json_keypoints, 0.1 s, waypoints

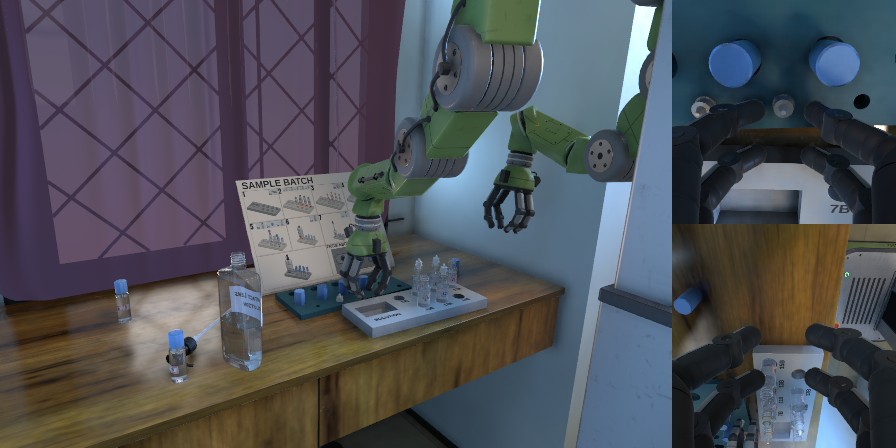R 419 -260 920, -2 20 -98, -100 -5 1, 30, tips 18 -23 146, 18 23 146, -18 23 147, -18 -23 147. L 498 97 785, 0 1 -100, 0 -100 -1, 26, tips 18 21 147, 18 -21 147, -18 -21 147, -18 21 146. Base. Camera -347 646 1206, 85 -47 -25, -48 -88 1
{"right": {"points": [420.8, -284.5, 1037.9, 443.5, -258.6, 920.3, 393.8, -261.2, 920.7], "thumb": [18.4, -22.8, 146.2], "index": [18.4, 22.9, 146.4], "middle": [-18.4, 23.2, 147.0], "ring": [-18.4, -22.8, 146.6]}, "left": {"points": [498.8, 96.8, 905.5, 498.3, 74.4, 785.3, 498.3, 120.6, 785.6], "thumb": [18.4, 21.1, 146.6], "index": [18.4, -21.1, 146.6], "middle": [-18.4, -21.0, 146.7], "ring": [-18.4, 21.2, 146.3]}, "base": [0.0, 0.0, 0.000]}

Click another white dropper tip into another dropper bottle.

{"right": {"points": [420.3, -284.8, 1037.7, 442.9, -258.9, 920.1, 393.5, -261.4, 920.4], "thumb": [18.4, -22.6, 146.2], "index": [18.4, 21.6, 145.9], "ring": [-18.4, -22.4, 146.3]}, "left": {"points": [497.6, 96.9, 898.0, 497.5, 74.2, 777.9, 497.5, 120.6, 778.1], "thumb": [18.4, 20.9, 146.6], "index": [18.4, -19.7, 146.6], "middle": [-18.4, -20.4, 146.3], "ring": [-18.4, 20.4, 146.3]}, "base": [-0.2, 0.3, 0.000]}
